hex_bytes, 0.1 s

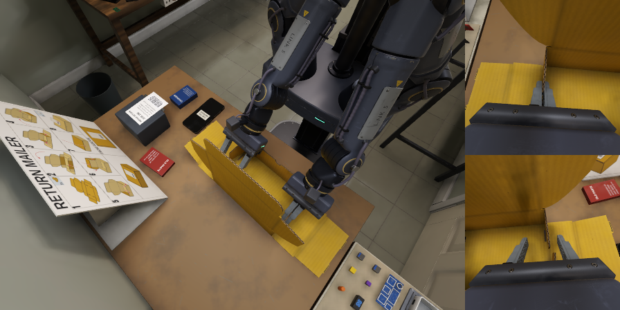R -17 593 287, -44 79 -43, -71 0 71, 60. L 134 618 133, -44 79 -44, -71 0 70, 2. Base. Camera 643, -1 88 47, 100 2 0

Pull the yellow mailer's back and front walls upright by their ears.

7D5817836800800800745800800800800800800FFF800800800
